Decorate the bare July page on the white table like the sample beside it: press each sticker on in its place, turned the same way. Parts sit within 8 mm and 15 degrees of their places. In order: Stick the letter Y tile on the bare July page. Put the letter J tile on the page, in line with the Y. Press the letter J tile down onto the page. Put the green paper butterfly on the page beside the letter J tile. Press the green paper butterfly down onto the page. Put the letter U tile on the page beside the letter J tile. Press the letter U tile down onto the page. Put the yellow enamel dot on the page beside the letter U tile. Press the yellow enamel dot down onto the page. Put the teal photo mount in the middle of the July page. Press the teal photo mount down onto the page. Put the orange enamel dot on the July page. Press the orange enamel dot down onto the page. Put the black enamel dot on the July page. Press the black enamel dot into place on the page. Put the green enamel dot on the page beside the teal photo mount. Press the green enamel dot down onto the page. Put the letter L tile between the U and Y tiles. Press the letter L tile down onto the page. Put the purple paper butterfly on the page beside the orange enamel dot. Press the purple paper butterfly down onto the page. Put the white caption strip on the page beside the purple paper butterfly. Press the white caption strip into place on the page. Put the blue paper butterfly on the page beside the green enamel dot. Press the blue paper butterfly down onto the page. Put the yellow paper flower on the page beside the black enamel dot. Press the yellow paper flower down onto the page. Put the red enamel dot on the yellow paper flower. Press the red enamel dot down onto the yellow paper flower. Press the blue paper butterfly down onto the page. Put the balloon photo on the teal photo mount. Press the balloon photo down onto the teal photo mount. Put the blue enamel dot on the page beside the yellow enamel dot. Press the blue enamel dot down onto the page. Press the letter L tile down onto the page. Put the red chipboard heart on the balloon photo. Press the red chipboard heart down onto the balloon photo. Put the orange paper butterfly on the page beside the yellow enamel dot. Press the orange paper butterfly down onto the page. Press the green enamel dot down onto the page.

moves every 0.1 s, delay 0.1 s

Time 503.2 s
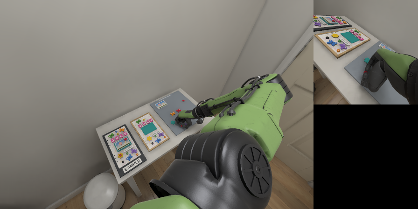C548 R540676363491598482421504561001t518534606i519556608m507544566r490542559e585568324 E449548

hold
hold
R491498500501500498500
R481495499501499496500
R470492496502500494500
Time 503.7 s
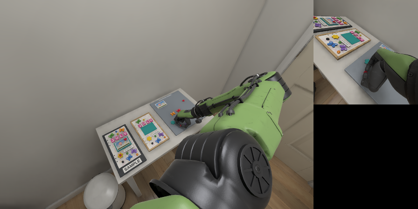C548 R536675363494598482421506561001t518534606i519556608m507544566r490542559e582566327 E449548

R461490493503501493500
R454485489505502494500
R452481486506503495500t500503498i501496498
R454476484507503497500i501497498
R458472482507503499500i501496498m500501500
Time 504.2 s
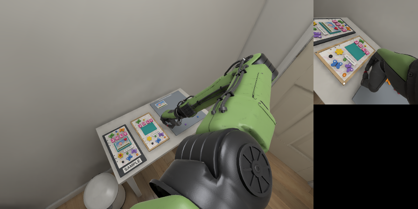C548 R515668358503599490424509564001t518534606i519556608m507544566r490542559e575559335 E449548

R461469480506504501500t500504498m500501499r500501499
R464467479506504502500i501495498m500501498r500501498
R468469479504502504500t500505497i501494497
R473472481502501505500t501506497m500500498
R481481485499500504500r500500499
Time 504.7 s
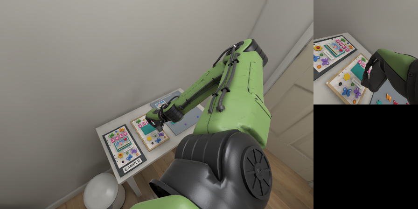C548 R494650347498600500428499569001t518534606i519556608m507545564r490543557e565551341 E449548

R488489489497499504500t500504498i500495497
R494496494t500503499i500496498
Rt500502499i501497498m500500501r500500501
Rm500500502r500500502
Rm500500503r500499502
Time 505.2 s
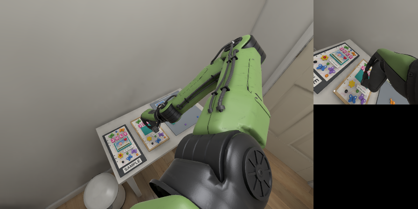C548 R491647344495600498427498568001t518534606i519556608m507545563r490543557e564549342 E449548

hold
R499504500e500504500
R499511500e500511500
R500518500e500518500
R500524500e501521500
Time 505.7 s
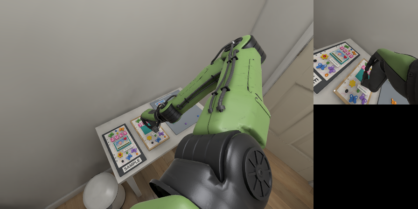C548 R491647344495600498427498568001t518534606i519556608m507545566r490542558e564550342 E449548

R499528499e502524499
R499527499e501524499
R498525499e501522500
R497524499e500522500
R497524499e500522500
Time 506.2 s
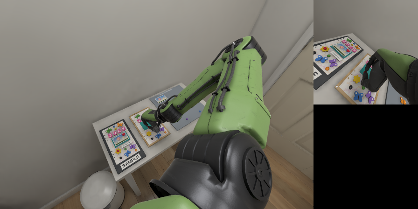C548 R491648344495600497427498568001t518534606i519556608m507545566r490542558e565550341 E449548

R498525500e500522500
R498524500e500521500
R498519499e498520501
R498512499e497513501
hold
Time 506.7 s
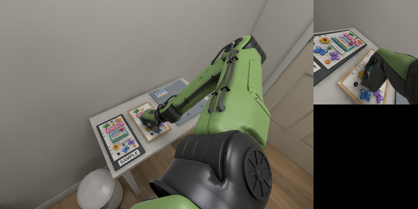C548 R491647344495600498427498568001t518534606i519556608m507545566r490542558e564549342 E449548

hold
hold
hold
hold
R500503500498498501500
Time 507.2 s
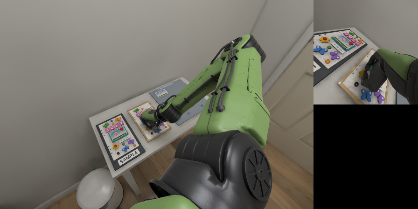C548 R491647344495600498427498568001t518534606i519556608m507545566r490542558e564549342 E449548

R500506500496497502500
R500506500496498502500
R500504500497499501500i500498499r500500501
Rt500501500i500499500r500500501
Rt500499500i500501500r500500499
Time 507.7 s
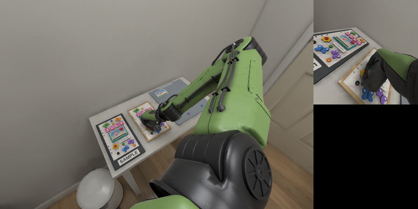C548 R491650344493599492425500566002t518534606i519556608m507545566r490542559e565550341 E449548

Rt500497501i500502500r500500499
Rt500496500i500505500
Rt500499500i499505500m500499504r500499504
Rm500499505r500499506
Rm500500506r500499506
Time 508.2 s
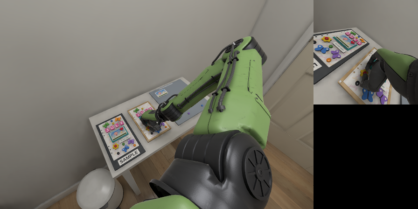C548 R491650344493599492425500566006t518532607i518562608m507544569r490541562e565550341 E449548

Rm500500504
R500498500502501499500r500500502
R500496499503502499500t500496500i499504500m500500502
R503496495502505499500r500500501
R506498492501509499500
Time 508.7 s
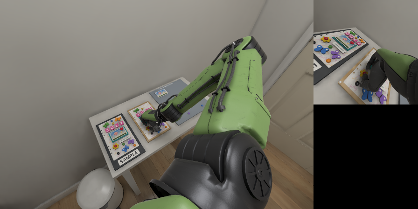C548 R491649343494600495427499568009t518530607i518564608m507544574r490540565e565550341 E449548

R508498491500510499500
R508499492500509499500
R505500495
hold
R500501500
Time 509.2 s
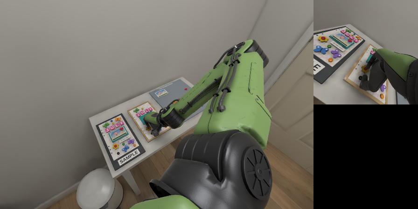C548 R494648340494600496436499577012t518528607i517566608m507544574r490540566e567552340 E449548

hold
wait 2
R499501499499500500500
R499502499
R500503500498499499500
R500502500
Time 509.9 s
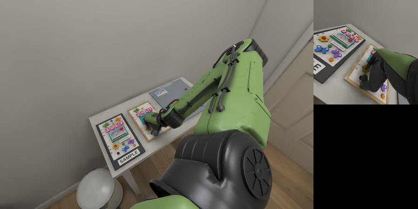C548 R494649339495600494436501577012t518528607i517566608m507544574r490540566e565551341 E449548

R500501500
hold
hold
R499499500
R499498500501501500500
R500498500
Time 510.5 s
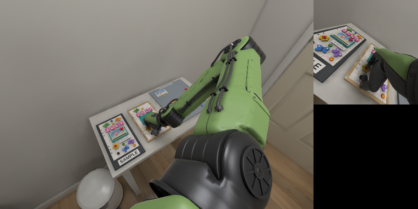C548 R494649340495600493436502576012t518528607i517566608m507544574r490540566e564550342 E449548

hold
R500501500
R500503500499499500500
hold
hold
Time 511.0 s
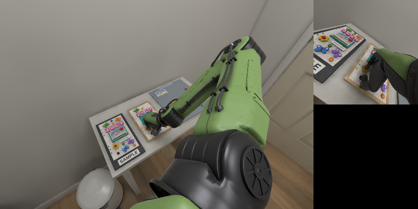C548 R494649340495600494436502576012t518528607i517566607m507544574r490540566e564550342 E449548

R500499499
R500497499501501500500
hold
hold
R500501500499499500500
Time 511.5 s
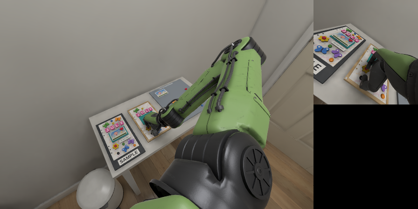C548 R494648339495600495436501577012t518528607i517566608m507544574r490540566e565551341 E449548

R500503501498499499500
hold
hold
R501499499501500501500
R501497499
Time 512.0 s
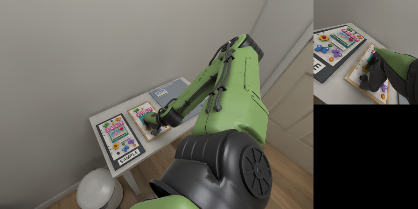C548 R494649339495600494436502576012t518528607i517566608m507544574r490540566e564550342 E449548

R500498500501501501500
hold
R499502500499500499500
R500502500498499499500
hold
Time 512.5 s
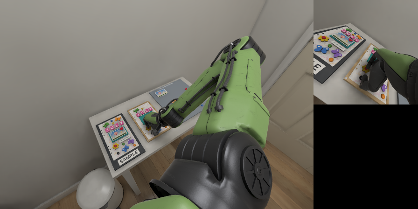C548 R494649340495600494436502577012t518528607i517566608m507544574r490540566e564550342 E449548

hold
R500499499501500500500
R500498500502500501500
R500497500502501501500
R500498500
